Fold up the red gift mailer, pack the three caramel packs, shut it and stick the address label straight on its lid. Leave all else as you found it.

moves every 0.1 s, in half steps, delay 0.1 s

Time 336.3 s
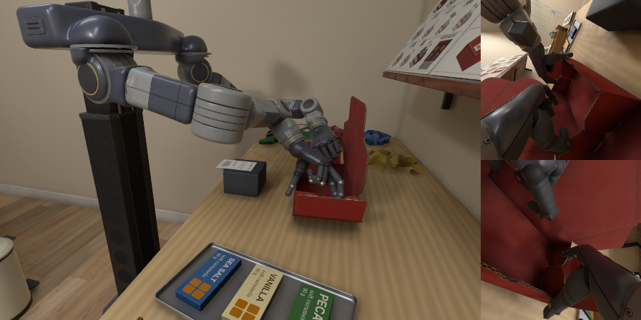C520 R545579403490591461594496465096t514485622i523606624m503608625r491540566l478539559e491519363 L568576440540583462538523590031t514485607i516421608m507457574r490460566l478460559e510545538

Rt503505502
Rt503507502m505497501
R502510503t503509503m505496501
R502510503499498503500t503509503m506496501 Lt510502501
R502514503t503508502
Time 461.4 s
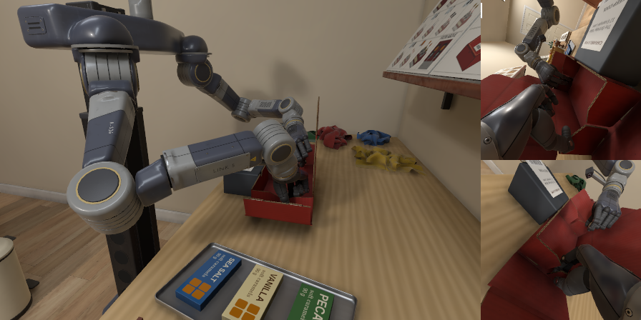C520 R530586397522597494527500596000t515538624i525550623m507550624r490543560l479539556e447549343 L546575439536583458543525587032t519486607i516422607m506456574r490460566l479461560e501548547

Rt505535482r500500498l500501498 L500492500
R497516499499500503500 L500476500t501500500
L500460500t497500500
Ri495489495r500500499l500501498 L498454504502498503500t496499500
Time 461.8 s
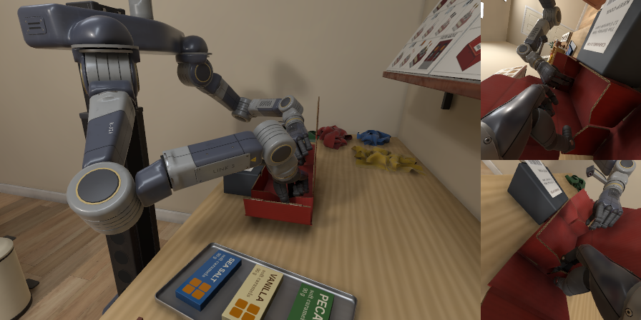C520 R530586397521598494527500596000t515538624i525550623m507550624r490543557l478540553e447549343 L546572439536583458543526587032t521485607i516422607m506456574r490460566l479461560e502547547

L488444528512490525500t496499500
L479438556523484547500e528422528
L481442583526490549500e516422532
L488452599522498542500e499438533
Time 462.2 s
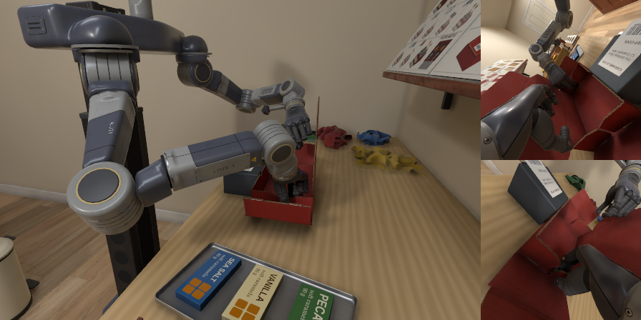C520 R530586397521598494527500596000t515539624i524550624m507550624r490543556l478541551e447549343 L543561446522592468532524591031t516485607i516422607m506456574r490460566l479461560e506536551

L499468602519502533500
L509484594516502523500
L508494558510502513500
L502498520
